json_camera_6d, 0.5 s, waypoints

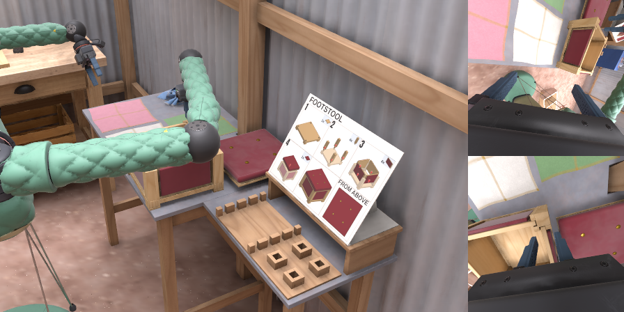R -153 -156 1950, 0 85 53, 90 -23 38, 34. L -549 -312 2100, 43 90 -1, 37 -19 -91, 110. Base. Camera 1103, 1 -85 -53
{"right": {"position": [-0.153, -0.156, 1.950], "rotation": [-0.446, -0.477, 0.757, 0.895, -0.234, 0.380], "gripper": 0.034}, "left": {"position": [-0.549, -0.312, 2.100], "rotation": [0.825, -0.382, 0.417, 0.372, -0.187, -0.909], "gripper": 0.110}, "base": [0.000, 0.000, 0.000]}

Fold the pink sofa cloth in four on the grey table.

{"right": {"position": [-0.153, -0.156, 1.951], "rotation": [-0.446, -0.477, 0.758, 0.895, -0.234, 0.379], "gripper": 0.034}, "left": {"position": [-0.550, -0.313, 2.101], "rotation": [0.825, -0.382, 0.417, 0.372, -0.188, -0.909], "gripper": 0.110}, "base": [0.005, 0.102, -0.001]}
